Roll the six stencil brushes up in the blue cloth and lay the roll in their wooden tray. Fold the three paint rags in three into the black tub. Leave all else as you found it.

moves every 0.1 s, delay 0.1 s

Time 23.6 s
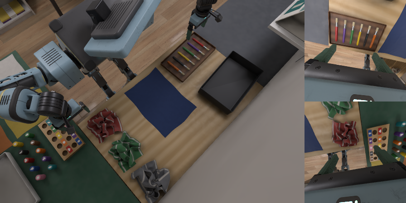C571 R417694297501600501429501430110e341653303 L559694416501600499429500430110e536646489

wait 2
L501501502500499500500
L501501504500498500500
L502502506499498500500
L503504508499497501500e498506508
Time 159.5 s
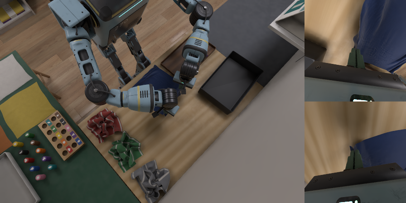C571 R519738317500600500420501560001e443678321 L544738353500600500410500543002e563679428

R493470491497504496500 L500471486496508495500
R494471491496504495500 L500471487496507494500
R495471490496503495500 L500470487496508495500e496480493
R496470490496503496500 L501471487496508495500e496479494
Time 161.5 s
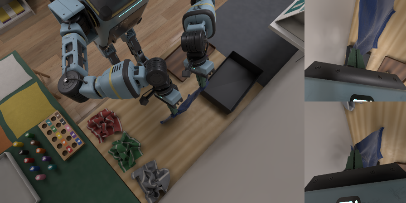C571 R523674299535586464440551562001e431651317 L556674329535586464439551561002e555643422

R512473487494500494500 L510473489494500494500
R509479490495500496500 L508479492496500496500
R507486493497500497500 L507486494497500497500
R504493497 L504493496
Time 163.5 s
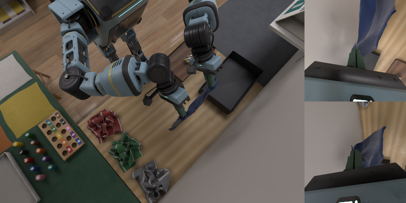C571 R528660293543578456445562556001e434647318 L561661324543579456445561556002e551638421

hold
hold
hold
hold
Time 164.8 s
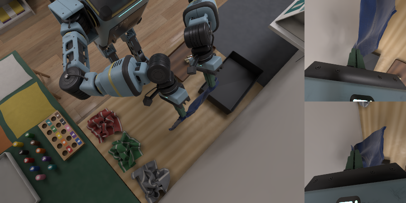C571 R529660293543578456445562556001e434647318 L561661323543579456445562556002e550638420

R498522487 L498522487e493510492
R492524499 L492524499500500500500e504508500
R487523511501500501500 L486523511501500502500e513506506
R483521517503500503500 L483522518503500503500
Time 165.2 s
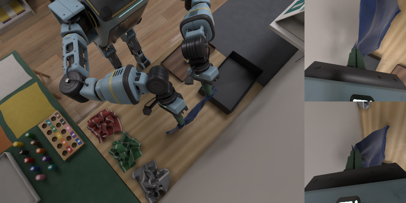C571 R528670287544578455446563555001e431652316 L560670318544578455445563556002e548642417

R482521518504500504500 L483521520504500503500
R481520519504500504500e485503498 L482520520504500504500
R481520520504500504500 L480519520504500504500
R481519520504500503500 L480518520504500504500
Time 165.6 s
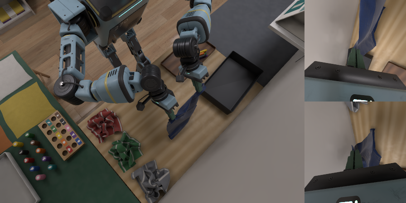C571 R521678294541581458443558558001e424655315 L553679325541581458443558558002e555645421

R481520519504500504500 L481520519504500504500
R481520518504500504500 L482520518504500504500
R482521518504500504500 L482521518505500504500
R483522518504500504500 L482522518505500504500
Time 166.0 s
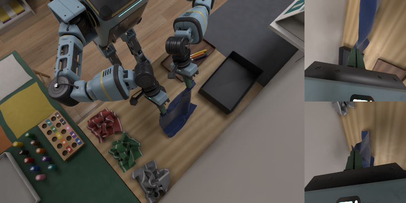C571 R511688304535586464440551562001e418658314 L544688335535586464439551561002e558649423

R483523517504500504500 L482522518504500504500
R483523517505500504500 L483523518504500504500e505509503
R483523517505500504500 L483523517504500504500e504508502
R483523517504500504500e490505500 L483523517504500504500
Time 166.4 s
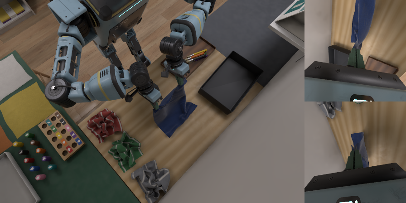C571 R504698312530590469437543565001e413662314 L536699343530590469437543564002e560654424

R483523517504500504500 L483523517504500504500
R484522517504500504500 L483522518505500505500
R483524517504500505500 L483523518505500505500
R483523517504500504500 L483523517504500504500
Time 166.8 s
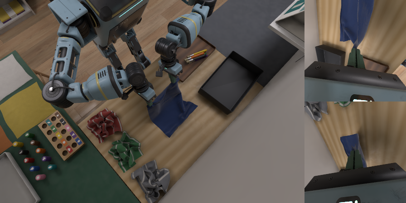C571 R496709319524594475435535567001e409665315 L528709350524594475434535567002e562659425

R483524518505500504500 L483523517505500504500
R483524517505500505500 L483523517505500505500
R484523517505500505500 L483523517505500505500
R484523517505500504500 L483523517504500504500
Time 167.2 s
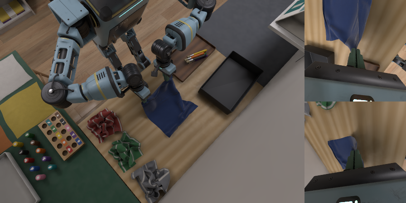C571 R489719327518597481433526569001e406669315 L521719358518597482432525569002e562665425

R483523517504500504500 L482523518504500504500
R482523517504500505500 L482522518505500505500e499512501
R482522518505500505500 L483522518505500505500
R483522518505500505500e494505501 L482522518505500505500
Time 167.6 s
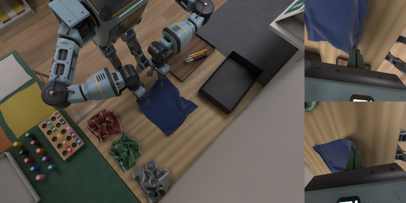C571 R482728334512598487431518570001e403673316 L514728365512598487431518570002e562672426

R482522519506499505500 L481521518506500505500
R482520519506500505500 L481520519506501506500
R481520520506500506500 L481520520506500506500
R480519520507500507500 L480518521507500507500
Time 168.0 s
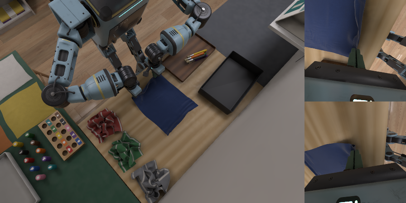C571 R474738342505600495430507571001e400676317 L506738372505600496430506571002e561679426

R479517520508500508500 L479516520508500509500
R483512517508500507500 L483512516507500508500
R489508512506500506500 L489507512505500505500
R494504506 L494503506503500502500
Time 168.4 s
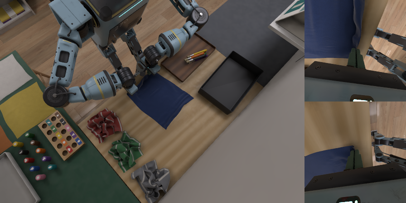C571 R465746351493599507430490571001e399679318 L497746382492599507430489571002e559687428

L498501502
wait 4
R500500500
R500501501 L500501500
R499504501 L499504501
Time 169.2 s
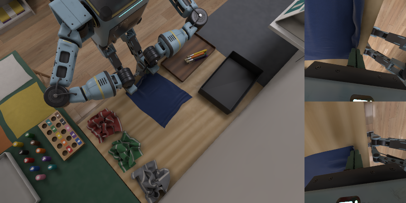C571 R463747353490599510431486571001e399680318 L495747384490599510430486570002e559688428

R499504501 L499504501
L499502501
hold
hold
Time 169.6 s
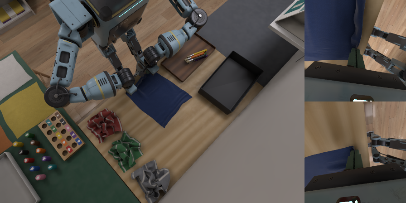C571 R463748353490599510431486571001e399681318 L495748384490599510430486570002e559688428

hold
R500500500500500500514 L500500500500500500514
hold
hold
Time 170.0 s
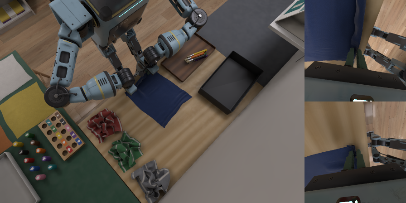C571 R463748353490599510431486571015e399681318 L495748384490599510430486570015e559688428

hold
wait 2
R499496501 L500495501
R498490501 L499489501
R499484501 L499484501
